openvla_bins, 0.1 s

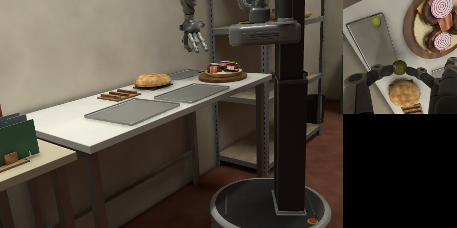R 116 -376 2122, 7 95 29, 46 23 -86, 29, tips 0 -28 158, 30 120 161, 0 24 161, -30 120 161. Base. Camera 1252, -8 -96 -28

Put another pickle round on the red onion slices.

144 128 116 127 119 126 41 128 128 128 128 128 128 128 128 128 128 128 128 128 128 128
